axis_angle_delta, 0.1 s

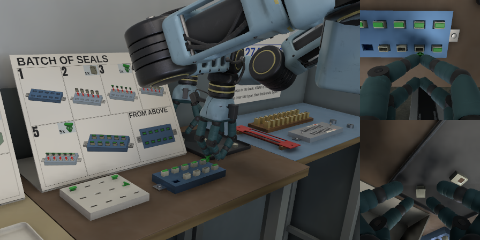R 547 -286 39, -9 20 -98, -91 -41 0, 37, tips 19 -26 111, 19 27 111, -19 17 131, -19 -17 131. L 346 -77 76, 0 0 -100, -29 -96 0, 0, tips 18 7 131, 19 -7 131, -19 -6 130, -19 6 130. Base. Camera 2 727 394, 46 -84 -27, -86 -50 8

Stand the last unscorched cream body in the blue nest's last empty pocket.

right position: 0.1 -0.2 0.0; rotation: -1.00 0.01 0.00 0.4; gripper: 3.6; thumb: 0.0 0.0 0.0; index: 0.0 -0.1 -0.1; middle: 0.0 0.0 0.0; ring: 0.0 0.1 0.0
left position: 0.0 0.0 0.0; rotation: -0.85 -0.52 0.11 0.1; thumb: 0.0 -0.8 -0.4; index: 0.0 1.3 -0.7; middle: 0.0 1.1 -0.6; ring: 0.0 -1.1 -0.6
base: 0.0 0.0 0.0
